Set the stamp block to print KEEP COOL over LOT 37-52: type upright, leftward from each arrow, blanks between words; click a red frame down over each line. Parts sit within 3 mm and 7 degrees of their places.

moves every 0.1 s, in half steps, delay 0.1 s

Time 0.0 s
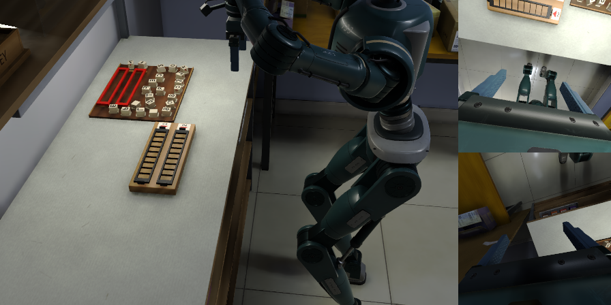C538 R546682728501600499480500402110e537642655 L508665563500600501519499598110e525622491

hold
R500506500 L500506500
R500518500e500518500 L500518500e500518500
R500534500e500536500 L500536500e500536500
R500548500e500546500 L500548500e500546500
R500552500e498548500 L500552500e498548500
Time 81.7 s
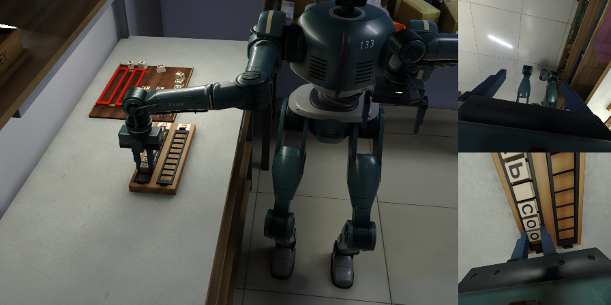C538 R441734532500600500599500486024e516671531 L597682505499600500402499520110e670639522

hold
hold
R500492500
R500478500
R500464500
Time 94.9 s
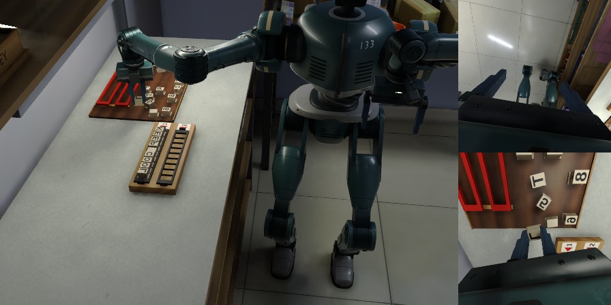C538 R428725608500600500599500511024e476663551 L597682505499600500402500520110e670639522

R530464469502426500500
R537482462502414500500
R539494460500408500500
R539502460500406500500
R539502460500404500500
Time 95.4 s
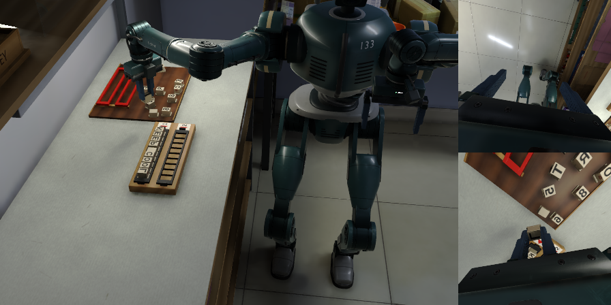C538 R437718599500600500568500574024e486657544 L597682505499600500402500520110e670639522

R540500458502404500500
R540500458502406500500
R539500460500406500500
R538500460500404500500
R538500458500404500500
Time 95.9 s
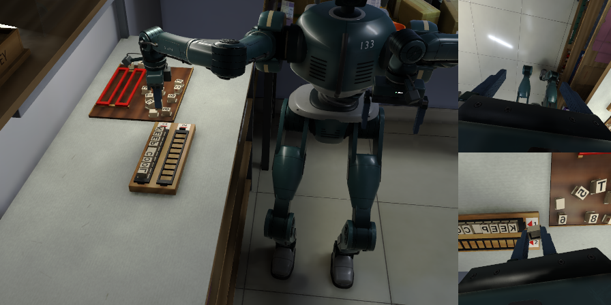C538 R448718589500600500487500599024e501652538 L597682505499600500402500520110e670639522

R540500458502406500500
R539500460502406500500
R539500460500406500500
R537506462500410498500
R535512463500418500500
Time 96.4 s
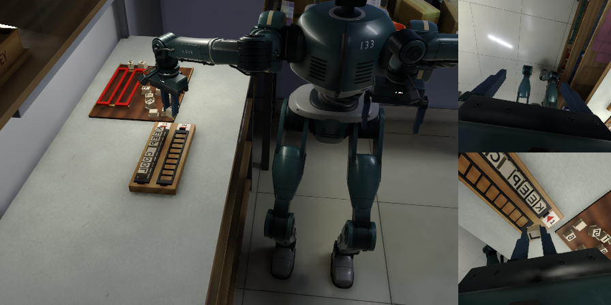C538 R459719578500600500416500554024e517647535 L597682505499600500402500520110e670639522

R525522472500436500500
R517530483500458500500
R507532493500480500500
R502528498
R500516500
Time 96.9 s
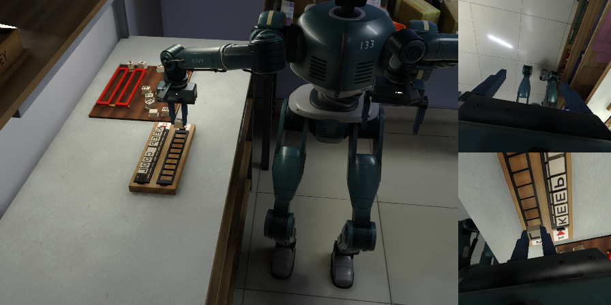C538 R464725573500600500401500514024e524648534 L597682505499600500402499520110e670639522

hold
R500500500
hold
R500504500
R500518498
R500530498
R500530498
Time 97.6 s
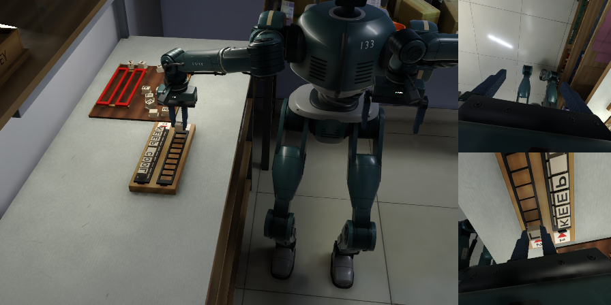C538 R464728573500600500401500515024e523650534 L597682505499600500402499520110e670639522

R500522500
R500516500
R500512500
R500508500
hold
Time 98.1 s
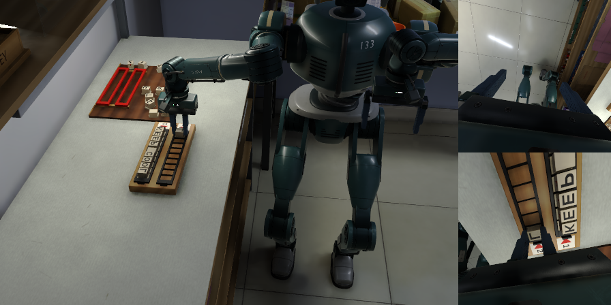C538 R464734573500600500401500515024e522653533 L597682505499600500402499520110e670639522

hold
R500506500500500500510
hold
hold
hold
R500492500
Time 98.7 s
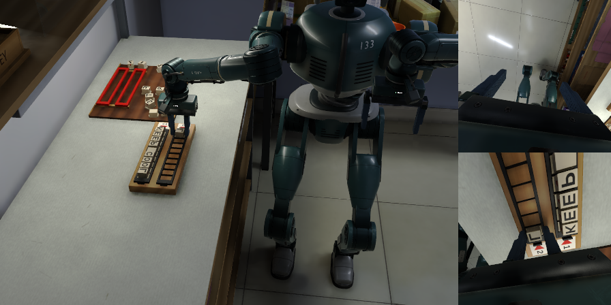C538 R464734573500600500401500515034e522653533 L597682505499600500402499520110e670639522

R500480500
R500466500
R500454500
R501456508500506500500
R498468524500516500500
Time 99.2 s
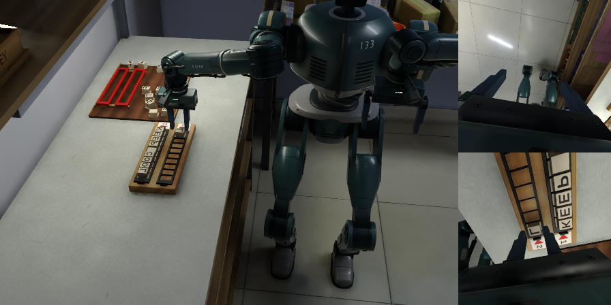C538 R464728573500600500401500515034e524650534 L597682505499600500402499520110e670639522

R495480552500536500500
R491488584500558500500
R492492606500574500500
R491498618500582498500
R491500622500584498500
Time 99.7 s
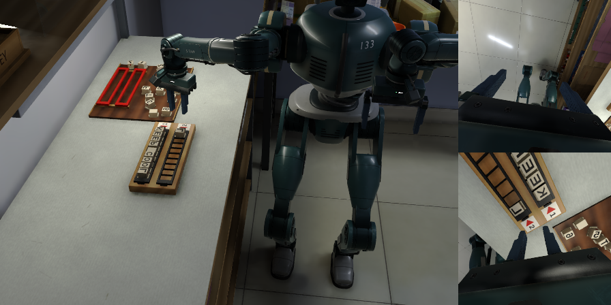C538 R462722589500600500415500552034e512647536 L597682505499600500402499520110e670639522

R488502624500584500500
R488500624500584500500
R490500624500586500500
R491506620502584500500
R490518614502578500500
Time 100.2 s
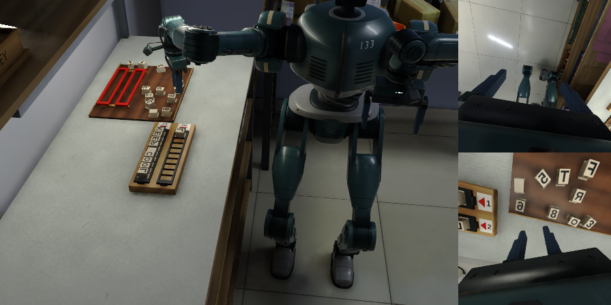C538 R459722621500600499477501597034e480648552 L597682505499600500402499520110e670639522

R492536594500566500500
R494554566500546500500
R498550536502526500500
R500526514502510500500
hold
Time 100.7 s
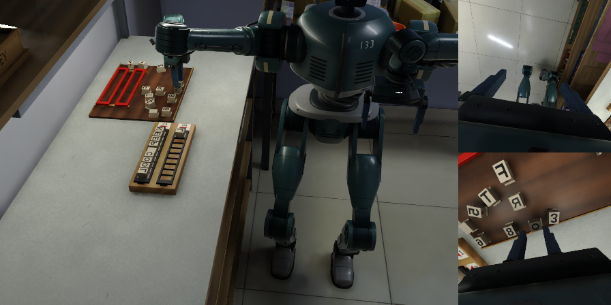C538 R457732643500600500529500596034e463654571 L597682505499600500402499520110e670639522

hold
hold
hold
R494506499500498500500
R490512498500496500500
R494522501
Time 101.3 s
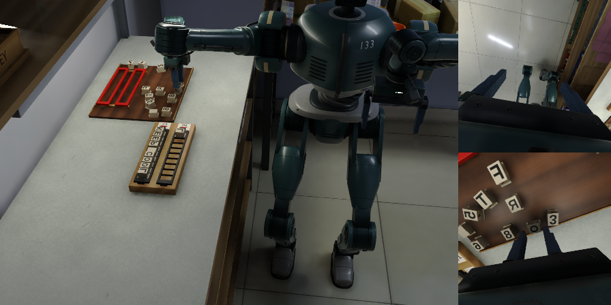C538 R457733643500600500529500596034e462654572 L597682505499600500402499520110e670639522

R498526502
R500522500
R500512500500500500478
hold
hold
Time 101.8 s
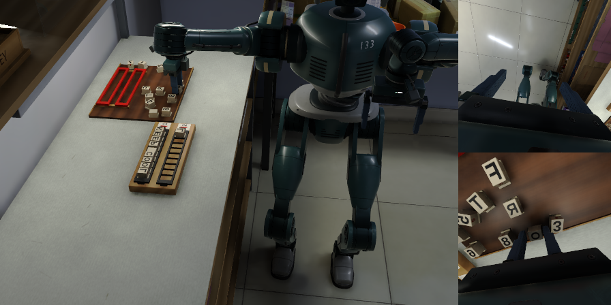C538 R456738643500600500528500596032e461655573 L597682505499600500402499520110e670639522

hold
R500498500
R500486500
R500472500
R500458498
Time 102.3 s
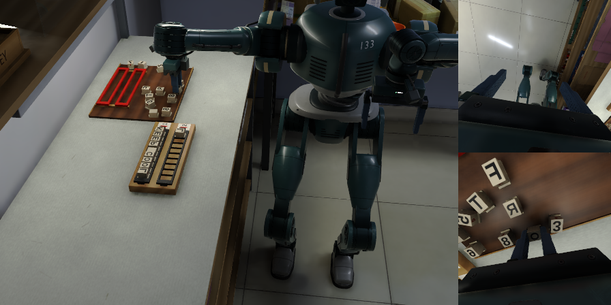C538 R456737643500600500528500596024e462655573 L597682505499600500402499520110e670639522

R501448496500498500500
R501440482500488500500
R503438460500474500500
R505448426500454500500
R508464396500436500500
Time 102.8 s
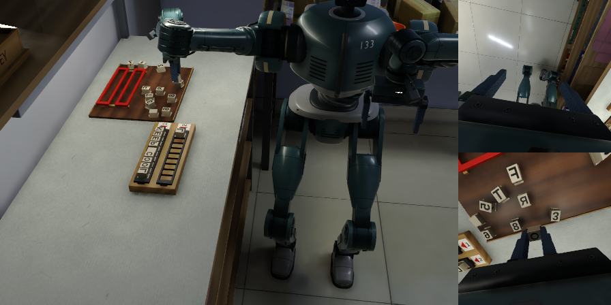C538 R456723639500600500519500598024e467651566 L597682505499600500402500520110e670639522

R509482378500422500500
R511496370500416500500
R511500366500416500500
R511500366500416500500
R509500366498416500500
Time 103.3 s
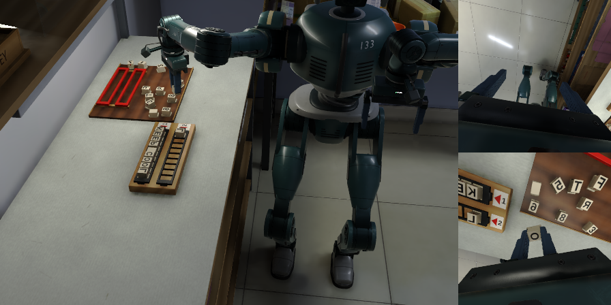C538 R459718608500600501451499587024e495647543 L597682505500600500402500520110e670639522

R509500368498416500500
R508506372500418500500
R511512382500426500500
R507524412498444500500
R504532444498464500500
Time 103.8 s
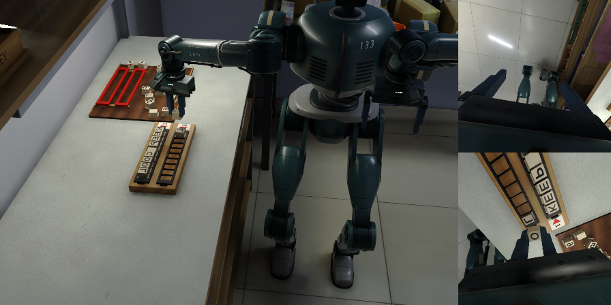C538 R462720574500600501405499530024e524649534 L597682505499600500402500520110e670639522

R499532471498484500500
R498528489
R500516500500500500500
hold
R500500502
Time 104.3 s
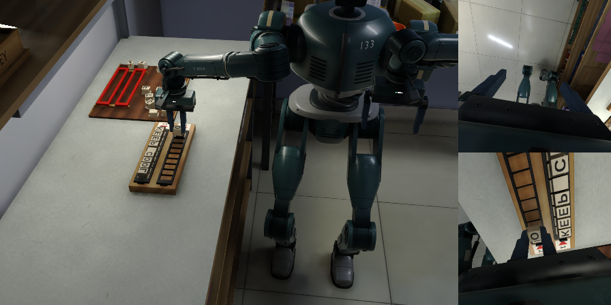C538 R463727566500600500401500514024e527652533 L597682505499600500402499520110e670639522

hold
hold
hold
R500516498
R500530498
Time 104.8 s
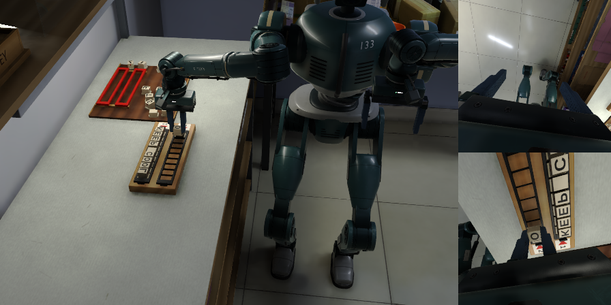C538 R463727566500600500401500514024e527652533 L597682505499600500402499520110e670639522

R498530498
R498520500
R500516500
R500514500
R500508500
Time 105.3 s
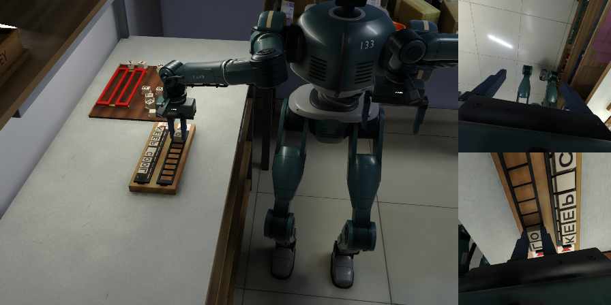C538 R463734566500600500401500514024e526656532 L597682505499600500402499520110e670639522

hold
hold
R500504500500500500512
hold
R500502500
hold
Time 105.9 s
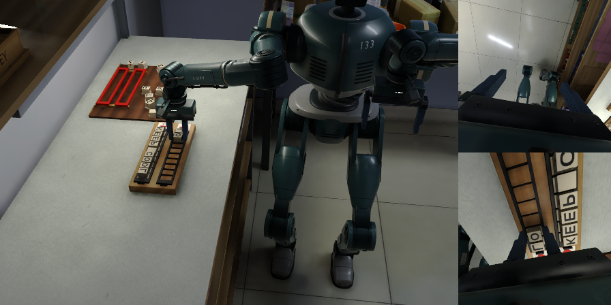C538 R463734566500600500401500514036e525656532 L597682505499600500402499520110e670639522

R500492500
R500480500
R500466500
R500454500
R499456506500508500500
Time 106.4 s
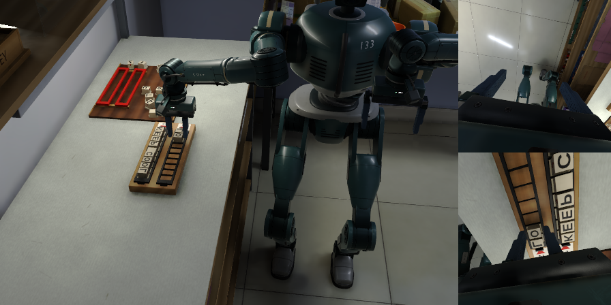C538 R463730566500600500401500514036e526654532 L597682505499600500402499520110e670639522

R495466515500520500500
R486478532500540500500
R477486549500562500500
R472492564498580498500
R469498570498590498500
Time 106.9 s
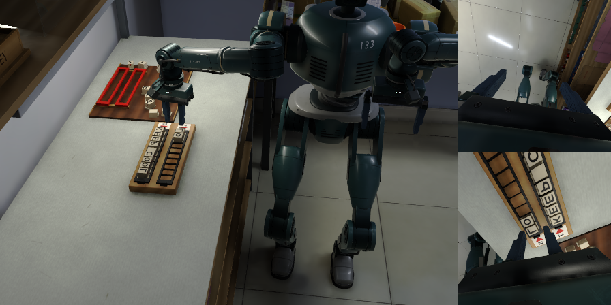C538 R460722572500600500409499541036e522651533 L597682505499600500402499520110e670639522

R467500571500592500500
R467500571500594500500
R469500574500594500500
R469502574500594500500
R469502572500592500500
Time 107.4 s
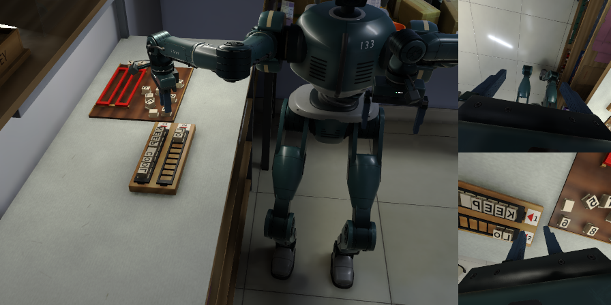C538 R451722591500600500471500596036e502653537 L597682505499600500402499520110e670639522

R467500571500592500500
R467500571500594500500
R469500572500594500500
R469500572500594500500
R469500572500594500500
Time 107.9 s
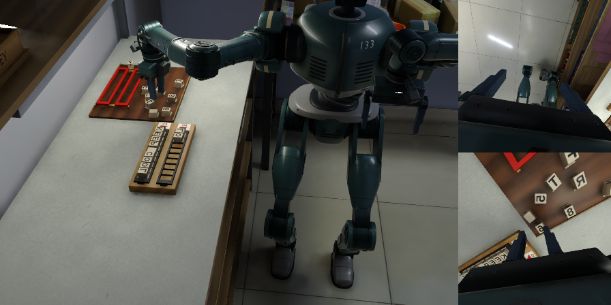C538 R443722610500600500554500584036e482657547 L597682505499600500402499520110e670639522

R469506570500592500500
R472518568500588500500
R476536557500572500500
R483552540500552500500
R490548521500530500500
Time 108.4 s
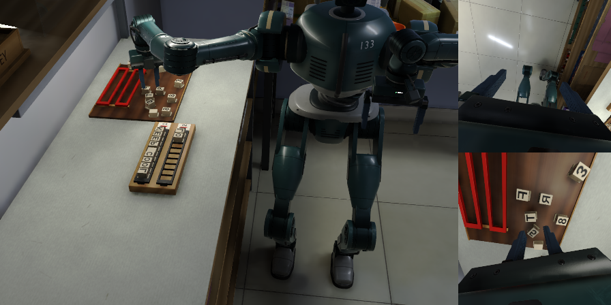C538 R435726628500600500598500520036e468662561 L597682505499600500402499520110e670639522

R497524508
hold
R500500500
hold
R498504500
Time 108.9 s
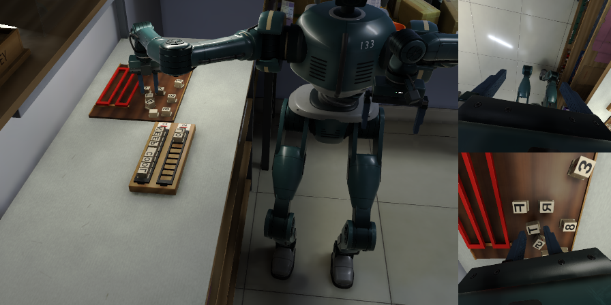C538 R434732631500600500600500507036e465664564 L597682505499600500402499520110e670639522

R496512501500502500500
R494522501
R496528501
R500526500
R500516500
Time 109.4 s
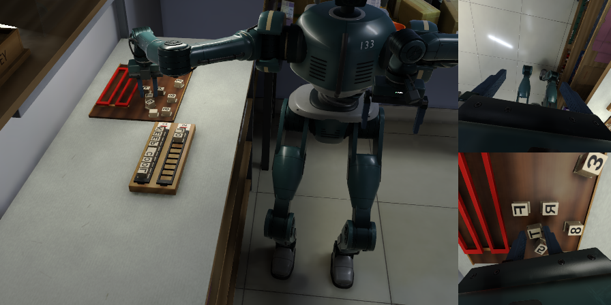C538 R433737631500600500600500506036e464665565 L597682505499600500402499520110e670639522

R500506500500500500476
R500502500
hold
hold
hold
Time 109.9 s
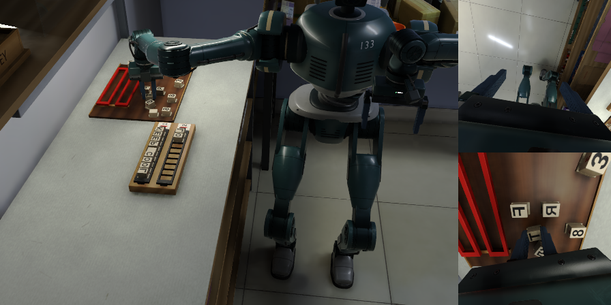C538 R433738631500600500600500506024e464666565 L597682505499600500402499520110e670639522

hold
R500494500
R500480500
R500464500
R500452498
R504442490
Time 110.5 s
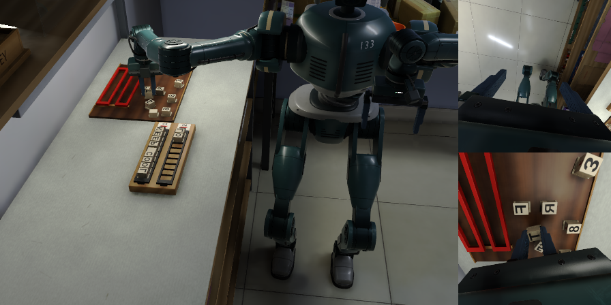C538 R433733631500600500600500506024e464665564 L597682505499600500402499520110e670639522

R510436475500502500500
R521442449500504500500
R533458416500508500500
R543474394500508500500
R547490382498510500500
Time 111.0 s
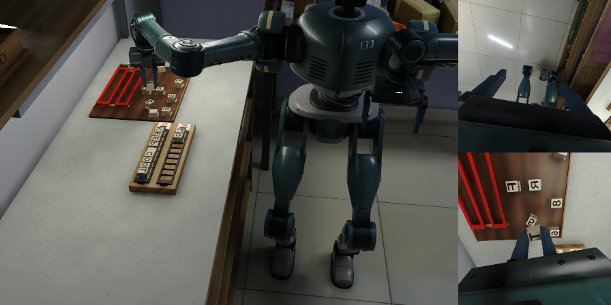C538 R438719617499600501600501502024e473660554 L597682505500600500402500520110e670639522

R550498379498510500500
R550500377498510498500
R550500377498510498500
R548500376498510500500
R548504378500510500500
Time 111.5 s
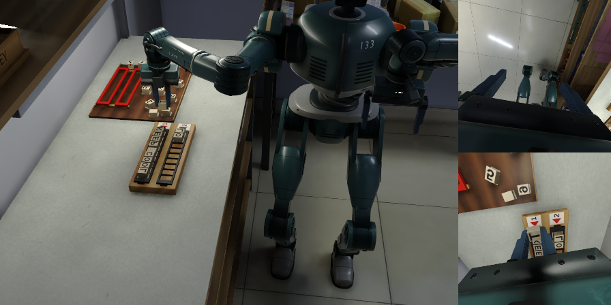C538 R452718585500600500600500493024e503662535 L597682505500600500402500520110e670639522

R547510384498508498500
R539520405498506498500
R526528433498506500500
R515532462
R505530485
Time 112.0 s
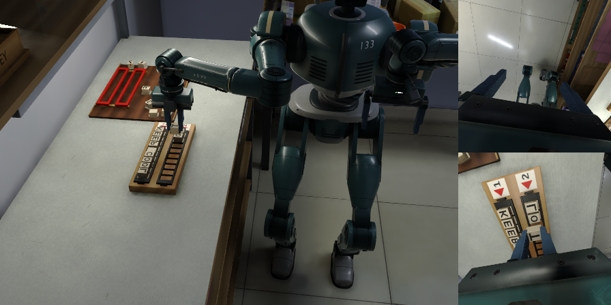C538 R462723561500600500599500486024e529668530 L597682505499600500402500520110e670639522

R501522496
hold
hold
hold
hold
R498516502
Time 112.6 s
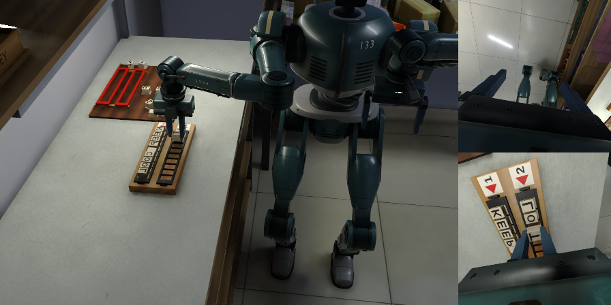C538 R462727560500600500599500486024e531670529 L597682505499600500402499520110e670639522

R498530502500502500500
R498530502
R500520502
R500514500
R500514500
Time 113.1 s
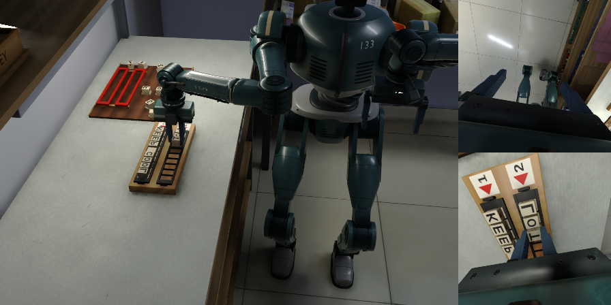C538 R462733561500600500599500485024e530674529 L597682505499600500402499520110e670639522

hold
hold
hold
R500502500500500500510
hold
hold
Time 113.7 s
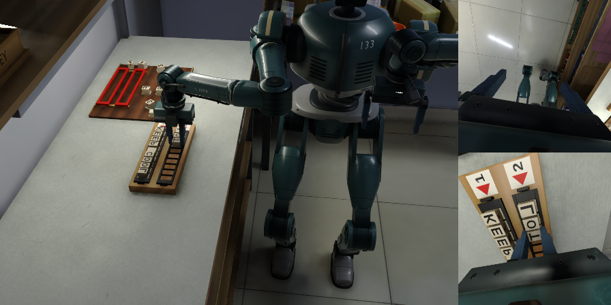C538 R462734561500600500599500485027e530674529 L597682505499600500402499520110e670639522

hold
R500492500
R500480500
R500466500
R500454500
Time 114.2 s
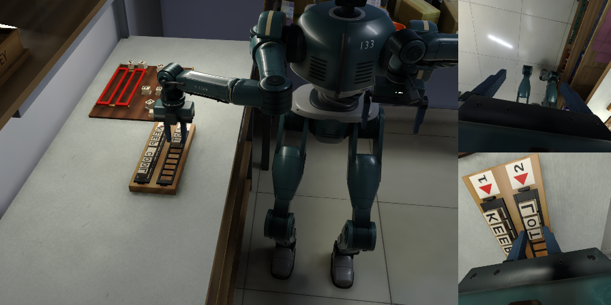C538 R462731561500600500599500485034e530674529 L597682505499600500402499520110e670639522

R497454508
R490466521500498500500
R478478545500496500500
R466486569500494500500
R456492588502494500500
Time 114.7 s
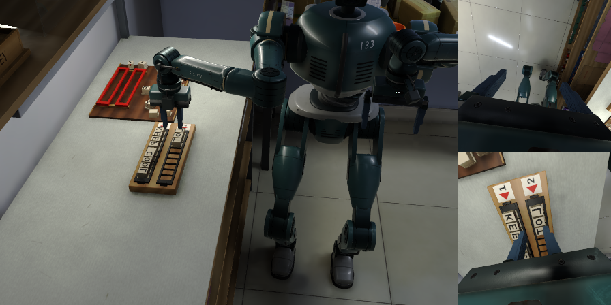C538 R458722567500600500599500487034e526668530 L597682505499600500402499520110e670639522

R452498597502494500500
R452500601500492500500
R451500603500492500500
R452506599502492500500
R455518596502494500500
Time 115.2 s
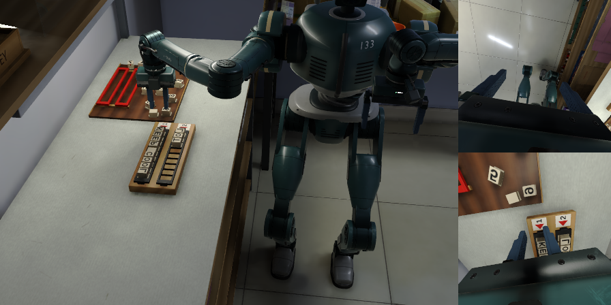C538 R446722593500600500600500494034e498665536 L597682505499600500402499520110e670639522

R462536579500494502500
R472554554500496502500
R485548530
R494524511
hold
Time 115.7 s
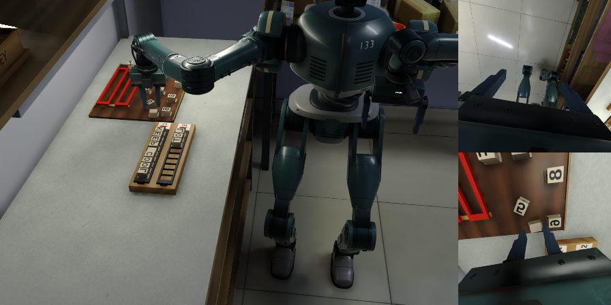C538 R438732608500600500600500498034e480668546 L597682505499600500402499520110e670639522

hold
hold
R500500500
R500502500
R502508500500498500500
R502518500
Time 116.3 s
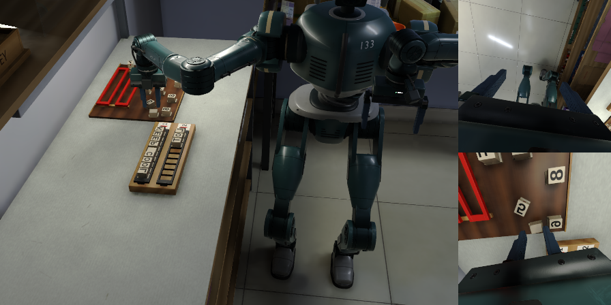C538 R438732608500600500600500498034e480669547 L597682505499600500402499520110e670639522

R502526500
R500528500
R500522500
R500512500500500500478
hold
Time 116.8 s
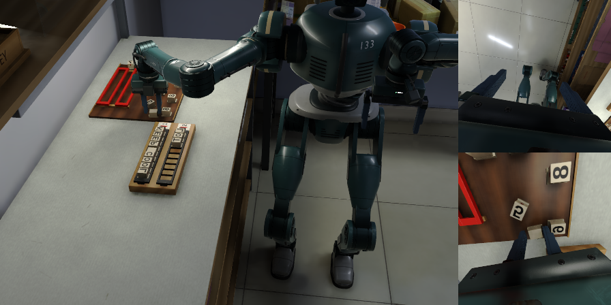C538 R439738608500600500600500498033e480671547 L597682505499600500402499520110e670639522

hold
hold
R500498500
R500486500
R500472500
